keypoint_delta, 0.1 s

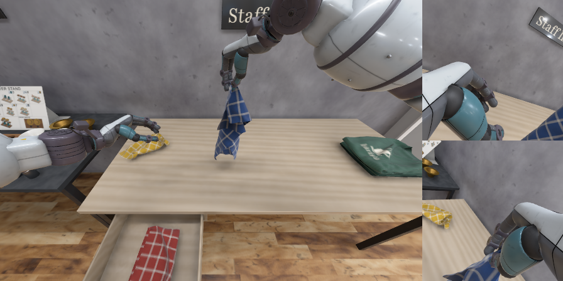R 68 170 490, -8 99 13, -52 -16 84, 0, tips 16 55 150, 32 65 154, 5 71 155. L -226 338 447, 85 48 21, 16 13 -98, 36, tips 21 -30 153, 30 -86 155, 6 -86 155. Base. Head 0 40. Camera 1454, 0 64 76, 100 0 0

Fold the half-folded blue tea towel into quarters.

R500496501502500501503500502t510531485i497479490m501484492 L498503492506488512495496511t500500500i500500500m500499500 B500500500 E500500
